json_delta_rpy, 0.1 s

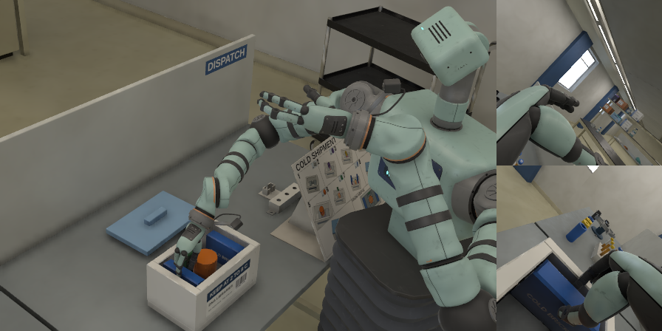R 510 -199 988, 14 7 -99, 88 45 15, 19, tips 13 16 105, 12 57 106, 6 38 52. L 445 64 1577, 23 -97 8, -97 -24 -9, 81, tips 13 10 103, 18 -89 104, 3 -89 105. Base. Camera 943 864 2036, -40 -74 -54, -90 44 7

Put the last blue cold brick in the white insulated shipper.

{"right": {"position": {"x": -1.8, "y": -1.3, "z": 5.1}, "grip": 0.29, "thumb": {"thumb_x": 0.0, "thumb_y": -2.1, "thumb_z": 1.0}, "index": {"index_x": -0.2, "index_y": 6.2, "index_z": -0.6}, "middle": {"middle_x": 0.0, "middle_y": -1.0, "middle_z": 2.1}}, "left": {"position": {"x": -0.4, "y": 0.0, "z": 0.1}}}
